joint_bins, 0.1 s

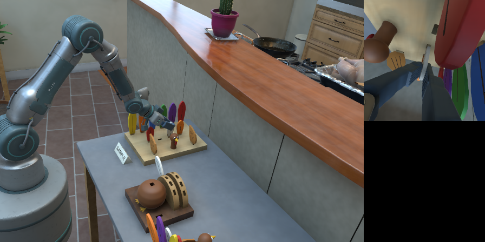R joints 20 35 118 -154 25 165, 637 -267 87, 64 -43 -64, 55 83 0, 7. Torso joints 49. Base. Camera -542 -868 912, 78 36 -52, 47 -88 9

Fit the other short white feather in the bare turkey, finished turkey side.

128 122 128 134 123 121 0 128 128 128 128
